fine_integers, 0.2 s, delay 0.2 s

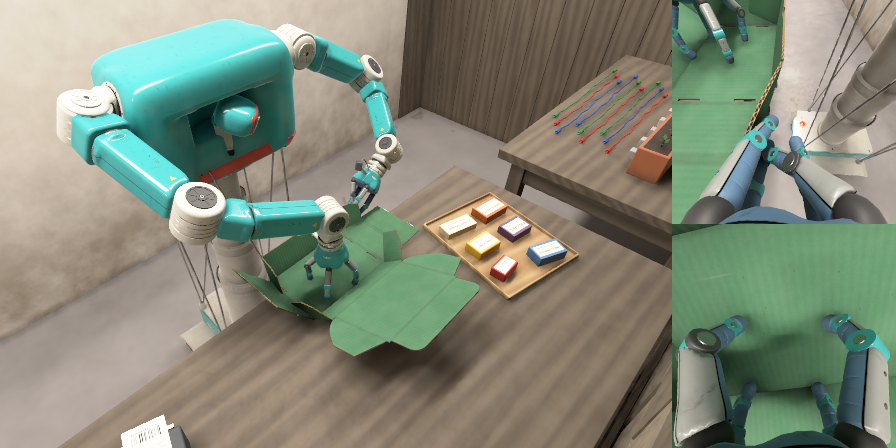R 422 37 794, 1 0 -100, 79 61 1, 99, tips 0 -56 123, 57 0 123, 0 56 123, -56 0 123. L 272 244 815, 5 -83 -55, -69 -43 58, 0, tips 0 -21 112, 17 0 130, 0 -25 131, -18 0 131. Base. Camera 992 -466 1676, -55 50 -67, 69 73 -2
42183,3704,79435,13893,28112,61,9861,0,-5588,12286,5660,0,12253,0,5612,12298,-5633,0,12299,27232,24354,81508,20509,-7887,4939,0,0,-2081,11203,1740,0,13047,0,-2503,13071,-1788,0,13058,0,0,0

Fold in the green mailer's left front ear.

41990,3557,78178,13922,28156,-54,9846,0,-5584,12288,5740,0,12438,0,5588,12307,-5144,0,12421,31170,23804,82102,20855,-7906,4819,0,0,-2308,10992,1814,0,13025,0,-2188,12991,-1798,0,13059,-2,-3,-1
